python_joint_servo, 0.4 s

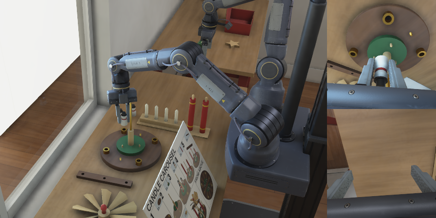R joints 9 4 -8 109 -21 63 -8, 360 -360 1012, 0 0 -100, 0 100 0, 110. L joints -25 71 -22 49 -11 83 140, 587 99 887, -18 29 -94, -85 -52 1, 26. Torso joints 514. Base. Camera 98 1337 1873, 21 -79 -57, -96 -29 4
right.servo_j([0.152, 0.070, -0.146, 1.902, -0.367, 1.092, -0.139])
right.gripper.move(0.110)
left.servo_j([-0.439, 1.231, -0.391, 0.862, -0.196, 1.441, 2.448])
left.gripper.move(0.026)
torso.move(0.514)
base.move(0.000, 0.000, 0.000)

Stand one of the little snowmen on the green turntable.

left.servo_j([-0.427, 1.273, -0.409, 0.925, -0.104, 1.383, 2.686])
left.gripper.move(0.001)
